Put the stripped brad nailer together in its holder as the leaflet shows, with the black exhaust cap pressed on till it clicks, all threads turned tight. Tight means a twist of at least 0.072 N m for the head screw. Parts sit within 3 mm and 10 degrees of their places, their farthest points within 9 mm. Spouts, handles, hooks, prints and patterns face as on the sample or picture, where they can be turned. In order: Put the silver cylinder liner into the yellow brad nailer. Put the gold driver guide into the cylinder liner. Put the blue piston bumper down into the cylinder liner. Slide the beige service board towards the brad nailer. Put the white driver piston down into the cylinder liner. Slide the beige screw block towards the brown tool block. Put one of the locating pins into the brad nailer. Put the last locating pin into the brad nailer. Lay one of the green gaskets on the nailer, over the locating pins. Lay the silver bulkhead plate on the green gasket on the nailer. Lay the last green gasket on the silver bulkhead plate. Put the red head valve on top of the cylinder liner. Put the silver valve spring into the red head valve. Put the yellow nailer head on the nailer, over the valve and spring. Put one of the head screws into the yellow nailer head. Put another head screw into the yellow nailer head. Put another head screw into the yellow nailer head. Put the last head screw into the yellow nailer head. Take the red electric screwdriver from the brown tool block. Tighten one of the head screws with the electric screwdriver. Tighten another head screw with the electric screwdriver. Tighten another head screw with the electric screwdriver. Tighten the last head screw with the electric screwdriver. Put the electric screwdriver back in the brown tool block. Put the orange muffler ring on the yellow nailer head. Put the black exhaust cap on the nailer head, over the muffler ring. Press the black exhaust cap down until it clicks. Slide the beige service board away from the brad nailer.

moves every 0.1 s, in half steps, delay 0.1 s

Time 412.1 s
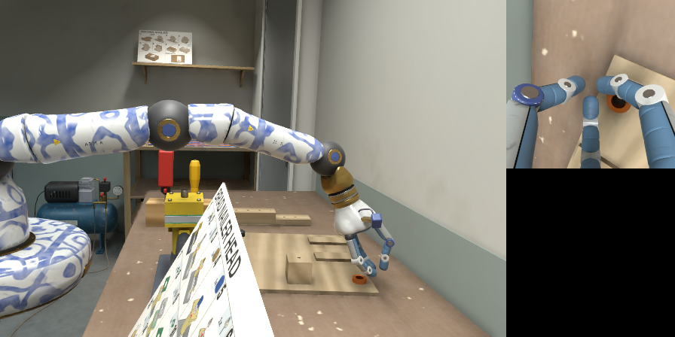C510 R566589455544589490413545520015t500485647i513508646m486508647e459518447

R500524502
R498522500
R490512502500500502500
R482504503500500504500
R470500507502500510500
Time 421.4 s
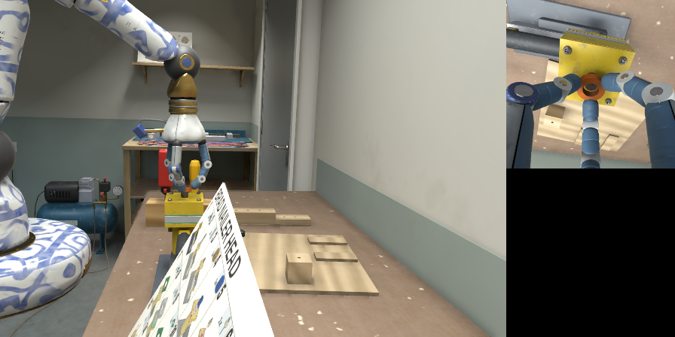C510 R463551468503600498520502598024t500480646i518510646m484509646e396450441

R500518500
R500516500
R500510500m509492495
hold
hold
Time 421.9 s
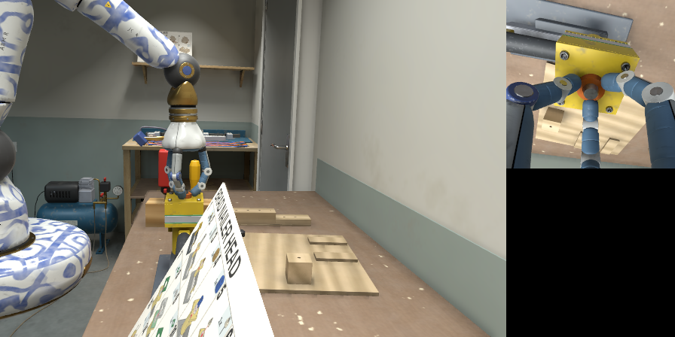C510 R463554468503600498520502598024t500480646i518510646m484509646e397450441

Rt500507497i493496497m507494497
Rt500502499i497499499m502498499
Rt500499500i501500500m500501500
Rt500499500i501501500m499501500
Rt500498500i502501500m499501500
Rt500498500i502501500m498501500
Rt500494500i506503500m494504500
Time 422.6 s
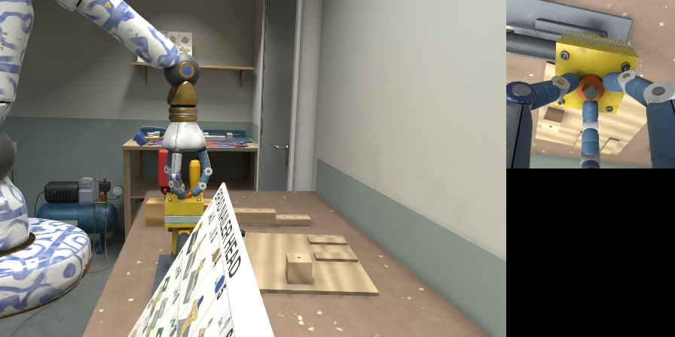C510 R463554468503600498520502598029t500477647i520511646m482510647e397450441

Rt500494500i508504501m493504500
Ri508505501
Ri507504501
R500498500i506504501
R500484500
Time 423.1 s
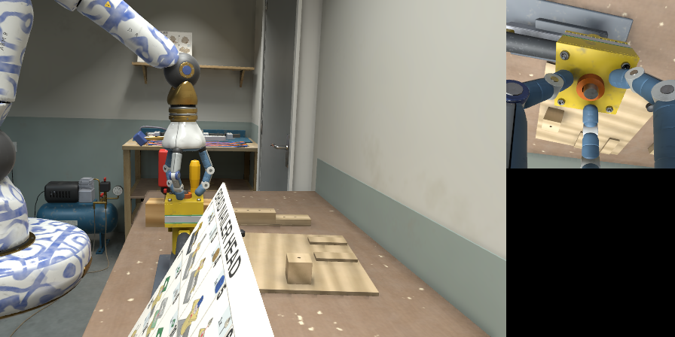C510 R463554468503600498520501598043t500471647i527515646m475514647e397450441

R504470504
R521458519i497499500
R543460535i495497500
R564492552500500502500
R574528563
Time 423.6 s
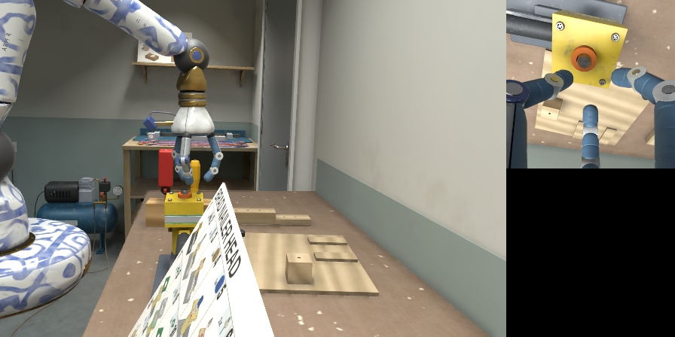C510 R469546473503600498520502598044t500471647i527516647m475514647e398451442

R574552569502500500500
R566558572502500500500
R557560578502500500500
R549562584
R537562589504500500500
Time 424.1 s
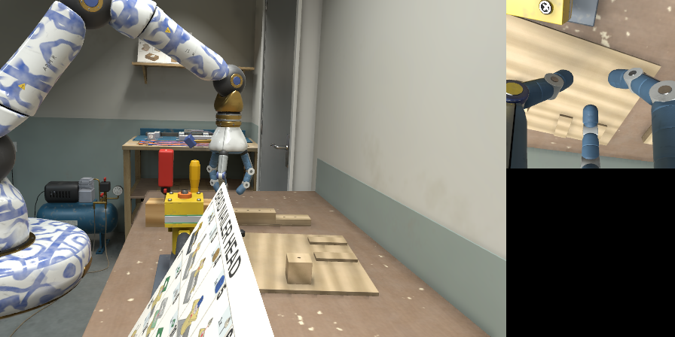C510 R486559491501600498520502598042t500471647i525515647m475514647e420462453

R525562593
R517564595
R513566594
R509568582
R508570566504500500500
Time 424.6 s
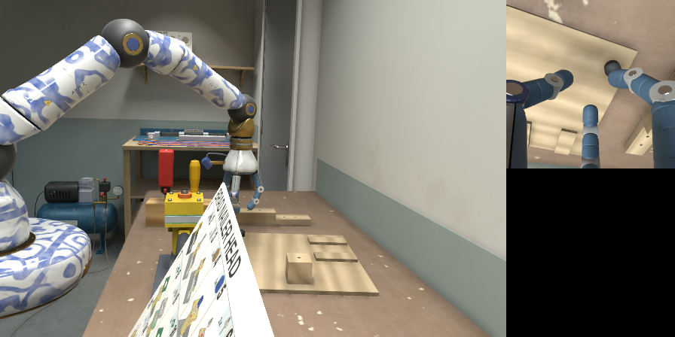C510 R492577517500600499520501598042t500471647i525514647m475514647e434482471

R505562542
R501548520
R500526506
hold
hold
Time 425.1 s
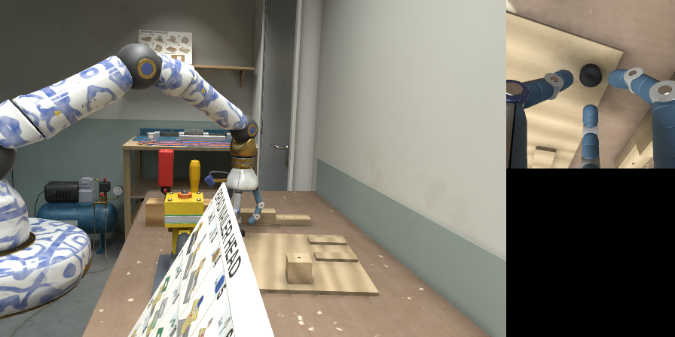C510 R493587523500600501520499598042t500471647i525514647m475514647e437489475

hold
R498514500t500501499i498499499m502499499
R498530500500502498500t500501500i499500500m501500500
R498534500
R500528500
R500518498
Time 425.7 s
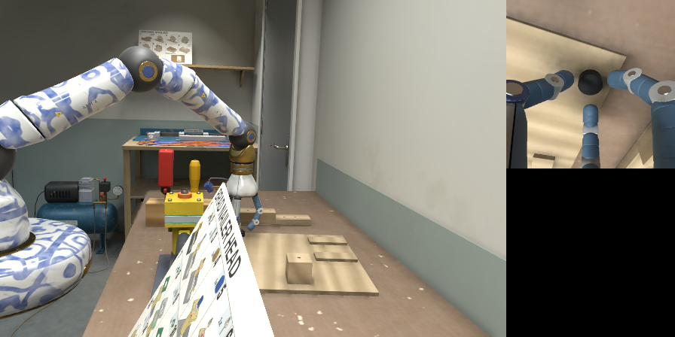C510 R493592523500600501521499598040t500472646i524514647m476514647e438491476

hold
hold
hold
Rt500505500i495497500m505497500
R498500500
Rt500505500i495497500m505497500
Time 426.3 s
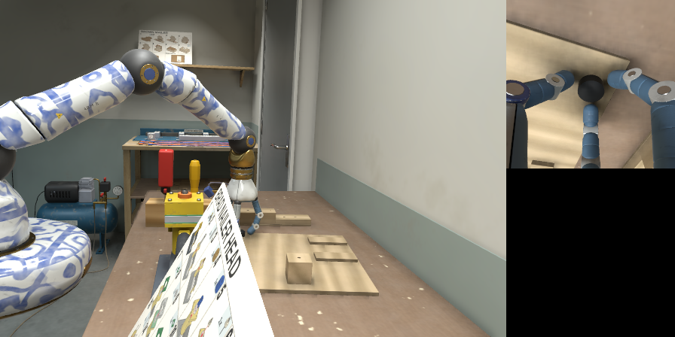C510 R493594523501600501521499598036t500475647i522513647m477513647e438492476

Rt500505500i495497500m505497500
Rt500505500i495497500m505497500
Rt500505500i495497500m505497500
Rt500501500i498498499m503498499
R500498498t500504497i494496496m507496496
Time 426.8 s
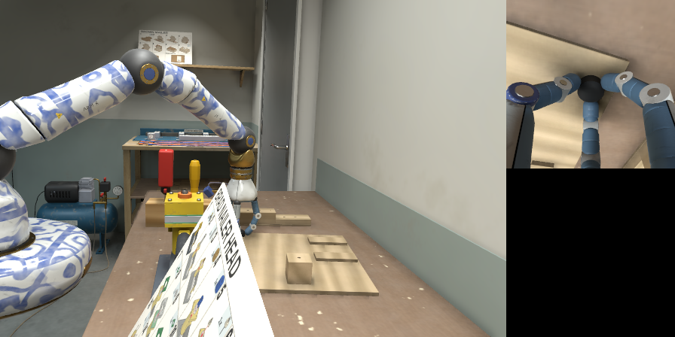C510 R492594523501600501521499598025t500480647i518511648m482511648e438492476

R500486498t500508496i489494494m511494494
R500468496
R499442482i490495495m509494495
R497422466
R494414442
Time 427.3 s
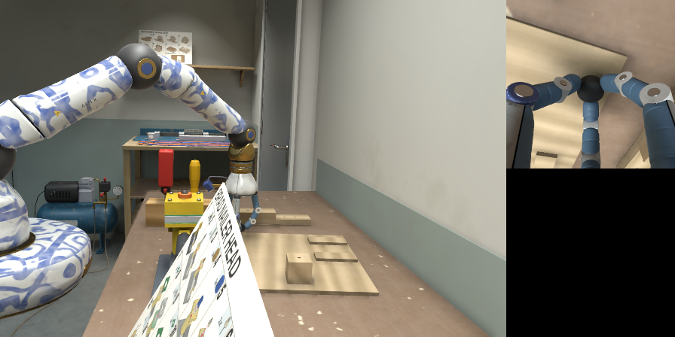C510 R492588521501600501521499598023t500480646i517510646m483510647e437488474

R491420426
R489426412
R485432405
R477434403e454440446
R467436405498500502500
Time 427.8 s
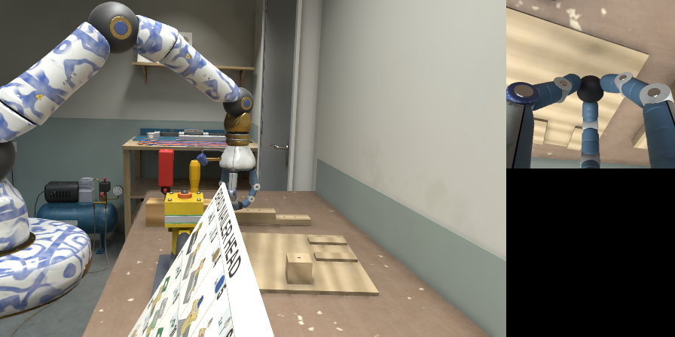C510 R489566499501600501521498598023t500480646i516510646m483509646e426467457

R455436412
R445436418
R435436424i492494496m510495496
R428438428
R426452433498500504500
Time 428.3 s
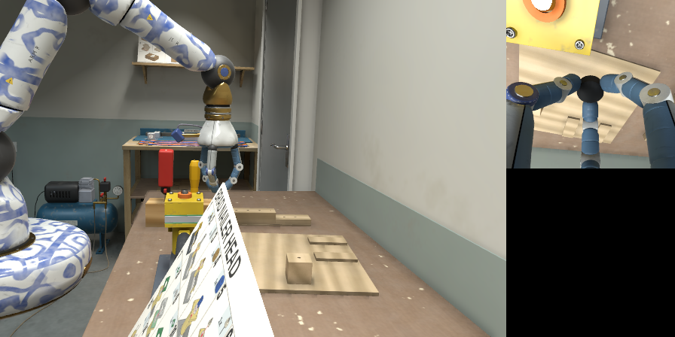C510 R478552480501600501521499598023t500480646i517510646m483509646e411456446

R430470440
R451498458
R473520477
R492520492
R498508498
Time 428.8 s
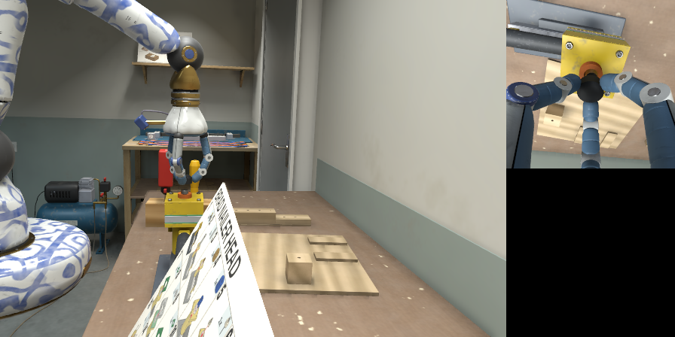C510 R463547467500600500521500598023t500480646i517509646m483510647e395450440

hold
hold
R500506504498500498500
R500510506496500496500
R500508506
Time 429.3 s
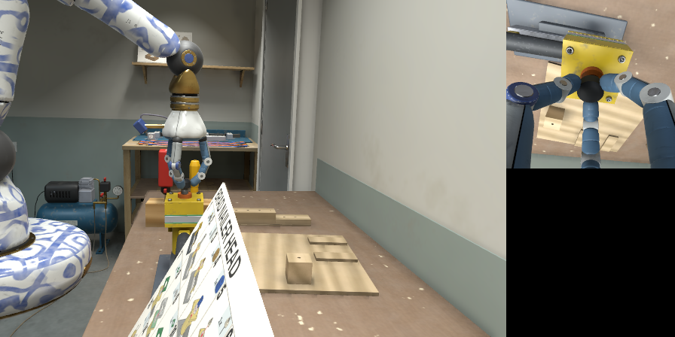C510 R463549467501600499521501598023t500480646i517509646m483510647e395450440

R502506502
R502504500
R500504500
R500508500
R500510500
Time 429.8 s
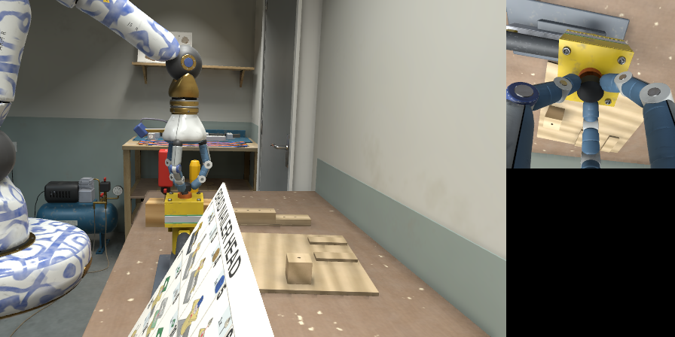C510 R463550468501600498521501598023t500480646i517509646m483510647e396450440

hold
R500502500
Ri491495496m509494495
hold
Rt500506498i493496498m506495497
Rt500502499i498499499m502499499
Rt500499500i501500500m500501500
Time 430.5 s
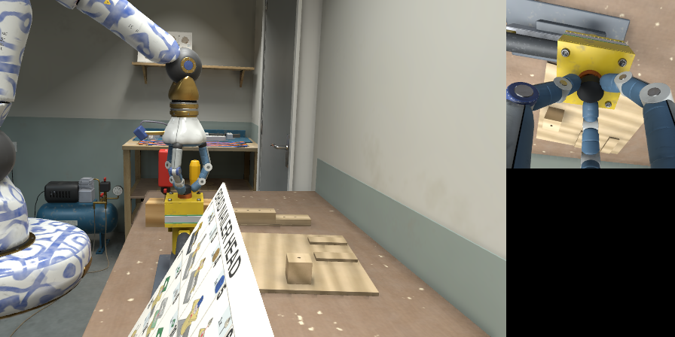C510 R463551468501600498521501598024t500480646i517510647m483510646e397450441

Rt500499500i501501500m499501500
Rt500498500i502501500m499501500
Rt500498500i502501500m498501500
Rt500496500i504502500m496502500
Ri503502500m496502500
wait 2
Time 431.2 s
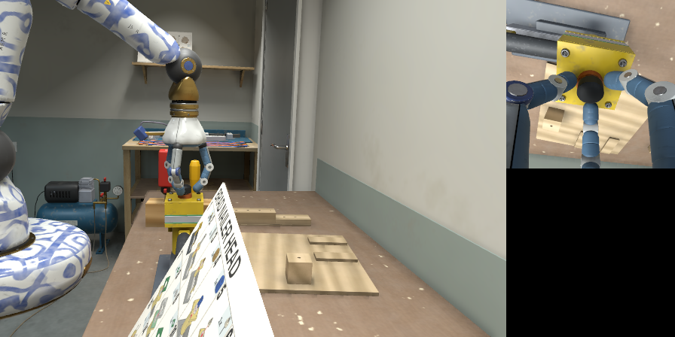C510 R463552468501600498521501598035t500474647i522513647m478513647e397450441

R500498500
R500490500
R500482500502500502500
R498478498
R500480498504500502500
R500486498502500502500
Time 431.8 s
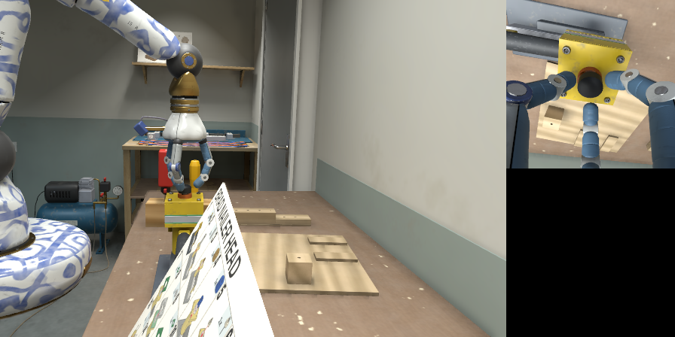C510 R463549468501600499521501598036t500474647i522513647m478513647e396450440

hold
hold
hold
Rt500505500i496498500m504497500
hold
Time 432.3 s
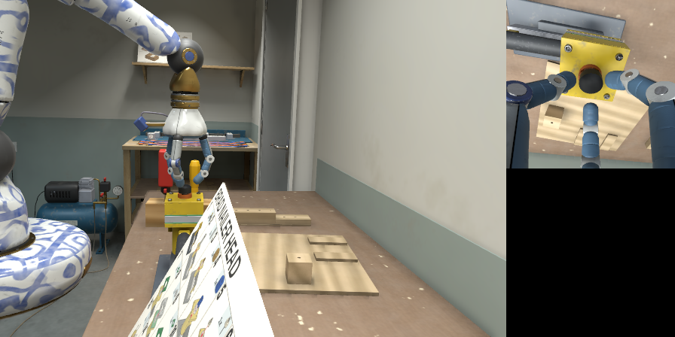C510 R463547467500600500521500598035t500474647i522513647m478513647e395450440

Rt500505500i496498500m504497500
Rt500505500i495497500m505498500
Rt500505500m505498500
Rt500505500i495497500m505498500
Rt500505500i495497500m505497500
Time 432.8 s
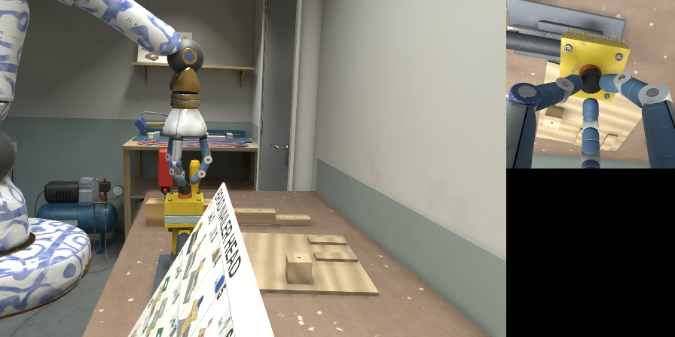C510 R463547467500600500521500598020t500483647i516509647m484509647e395450440

Rt500505500i495497500m505497500
Rt500505500i495497500m505497500
Rt500505500i495497500m505497500
Rt500505500i495497500m505497500
Rt500505500i495497500m505497500
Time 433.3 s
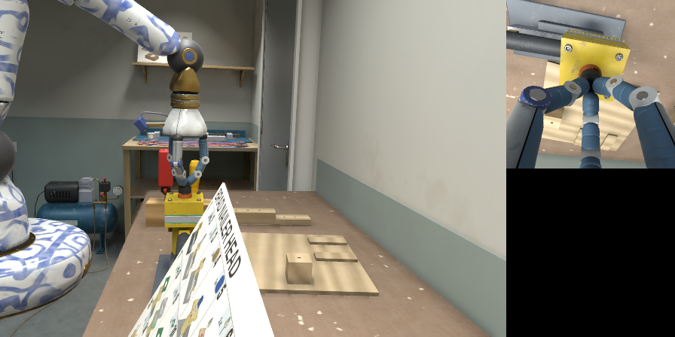C510 R463547467500600500521500598003t500491647i508505647m492505647e395450440

Rt500502499i498499499m502499499
Rt500508496i489494494m510494494
R500504500t500505497i493496496m506496496
R500510500t500505498
R500514500i495497497
R500520500t500508496i490494494m511494494
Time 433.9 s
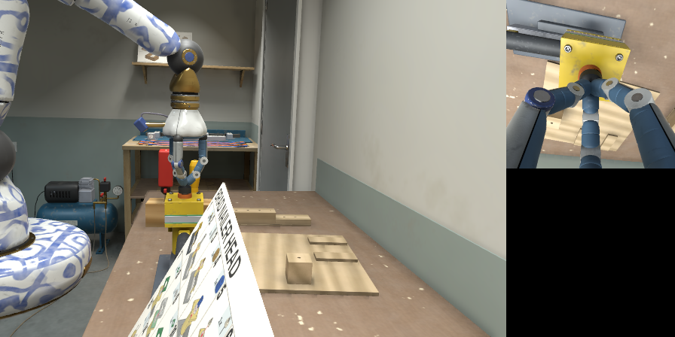C510 R463547468500600500521500598000t500493647i506504647m494504647e395450440

R500524500t500518490i478487484m522487484
R500530500t500526482i469482472m531482472
R500532500i469482472m531482472
R500532502
Ri470482473
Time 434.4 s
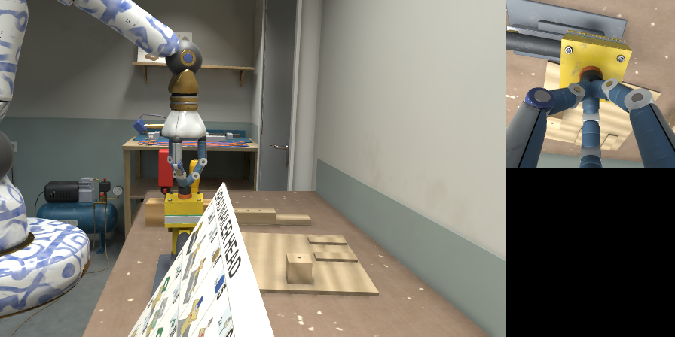C510 R463548467501600500521500598000t500495645i505503645m495503645e396450440

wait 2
R500520502
R500510502
R500500500
R500492500
R500490500
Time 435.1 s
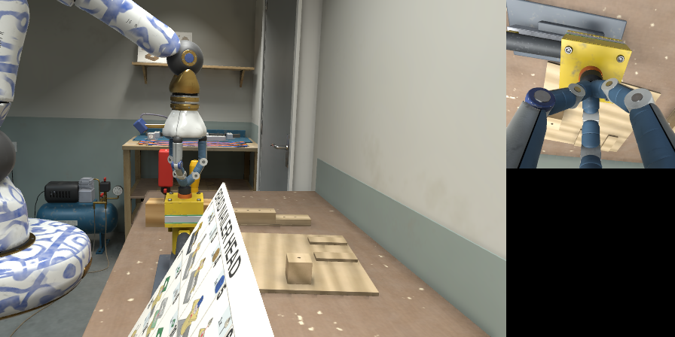C510 R463548467500600500521500598000t500495645i505503646m495503646e395450440

hold
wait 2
Rt500521486i473484477m527484477
Rt500505494i490494490m510494490
Rt500486500i510506499m490506499
Rt500479501i519511501m481511501
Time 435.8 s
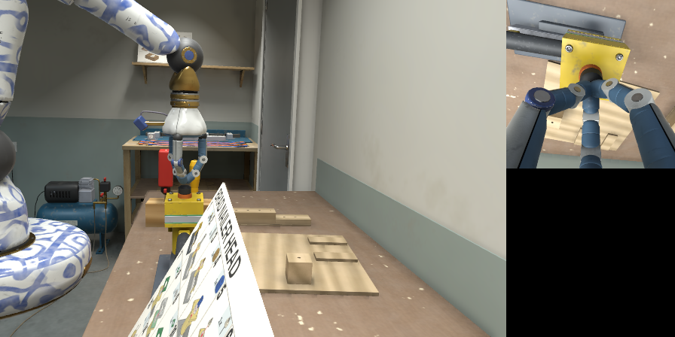C510 R463547467500600500521500598000t500494645i505503646m495503646e395450440

hold
hold
Ri505503501
Ri501501500m499500500
R500504500
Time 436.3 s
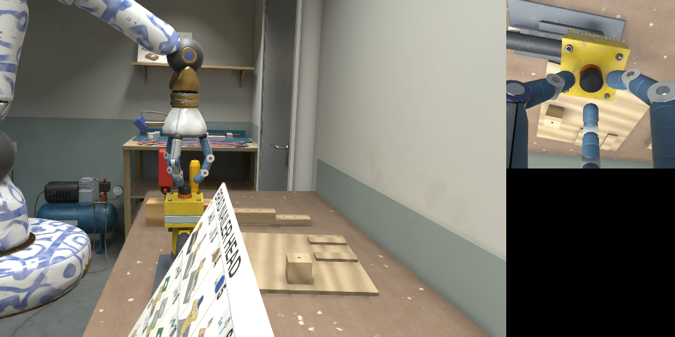C510 R463547467500600500521500598038t500473646i524514647m476514647e395450440

R500514500
R500520500
R500522500
R498518498
hold
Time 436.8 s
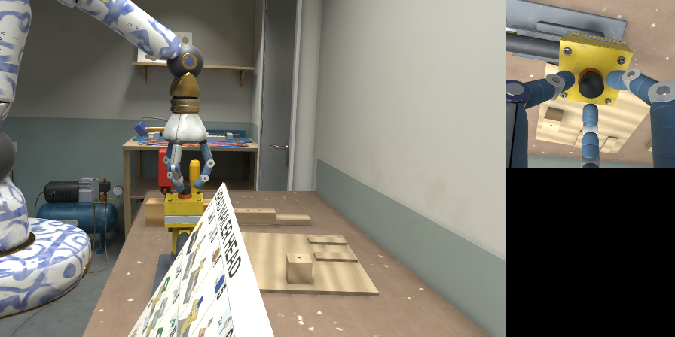C510 R463550467500600500521500598038t500473646i523514646m476513647e396450440

R500502500
hold
hold
Rt500505500i496497500m504498500
hold
Rm504498500
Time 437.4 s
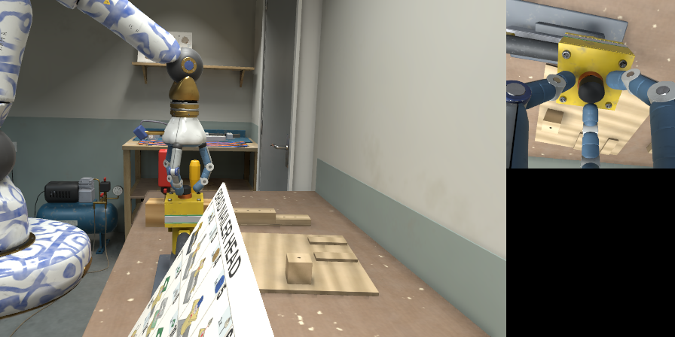C510 R463551467500600500521500598035t500475646i522513647m478513647e397450440

Rt500505500i496498500m504498500
Rt500505500i496498500m504498500
Ri496498500m504498500
Rt500501500i499499500m501499500
Rt500503498i495497497m506497497
Rt500505497i493496496m508495496
Rm508496496
Rm507496497
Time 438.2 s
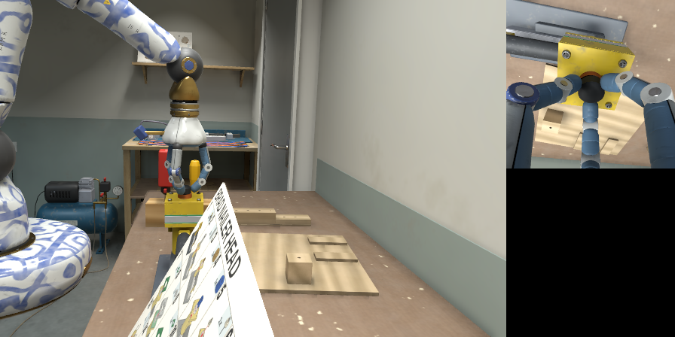C510 R463551467500600500521500598024t500481646i518510646m482510647e397450440

R500496500
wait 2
Rt500503499i495497498m505497498
Rt500501499i498499499m502499499
Rt500499500i501500500m499500500
Rt500499500i501501500m499501500
Rt500498500i502501500m498501500
Rt500498500i502501500m498501500
Rt500494500i505503500m495503500
Rt500489500i509506500m491505500
Rt500484500i513508500m487508500
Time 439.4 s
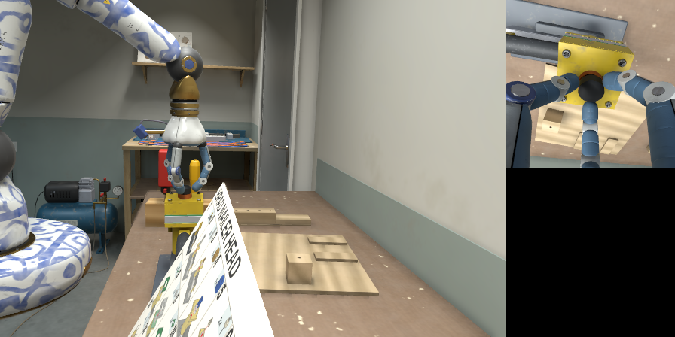C510 R463551467500600500521500598032t500477646i521512647m479512647e397450440

Rt500482500i516509500m485509500
Rt500486500i513507500m488508500
hold
hold
hold
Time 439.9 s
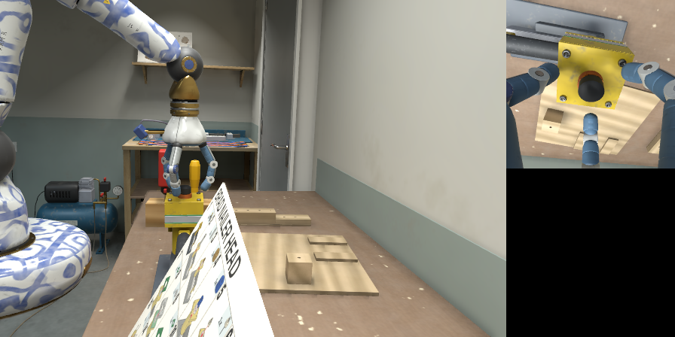C510 R463551467500600500521500598073t500456646i538522647m462522647e397450440

R500498498
R500484498
R506472500500502500500
R532474507500512500500
R564488514500522498500
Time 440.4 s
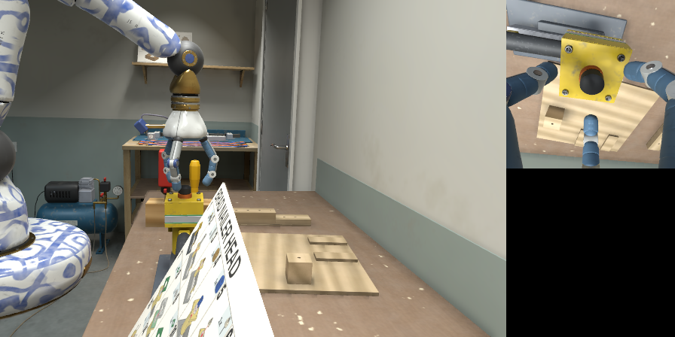C510 R465547468500600500524500597075t500455646i540523647m461523647e397450440

R589510519500536498500
R599526519502548496500
R604534512502558494500
R604536502502564494500
R602536489504566494500
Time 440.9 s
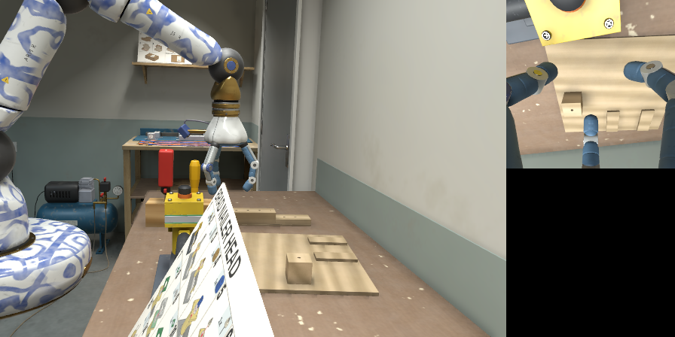C510 R487551471502600500558499581075t500455646i540523647m461523647e413457445

R599538479504566492500
R595536467504566492500
R593538459506566494500
R590546455506562494500
R586556457506560494500
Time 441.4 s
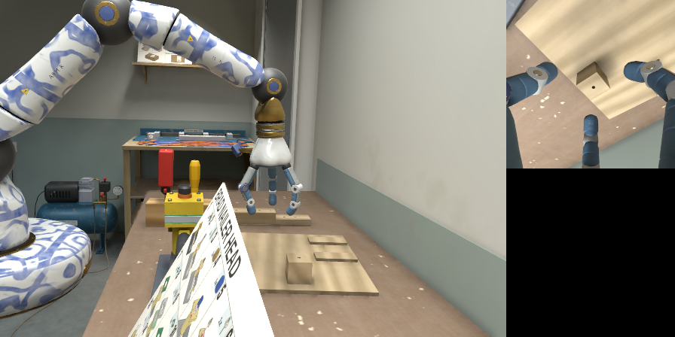C510 R512561464506600502593494536075t500455646i540523647m461523647e432470449

R569566466504550494500
R549572474504540494500
R527564485502526496500
R512548492
R504524498500504498500
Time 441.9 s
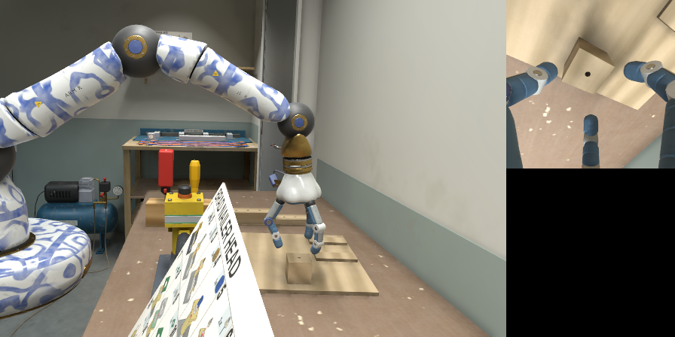C510 R526578457509600502600491500075t500455646i540523647m461523647e445485449

hold
R498500500
hold
R500502500
R500512502500498500500
